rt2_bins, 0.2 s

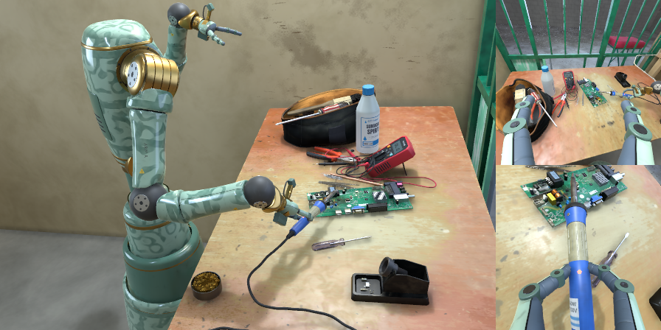R 240 -418 67, 66 4 -75, 36 -90 26, 12, tips 0 -11 95, 0 12 96. L 338 12 397, 48 -80 -37, -85 -52 2, 83, tips 0 50 96, 0 -49 97. Camera -266 -1132 734, 40 76 -50, 85 -52 -11

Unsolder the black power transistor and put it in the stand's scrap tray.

0 132 122 136 107 132 147 255 128 128 128 128 128 128 128 128 128 128 128 128 0 128 128 128 128 128 128
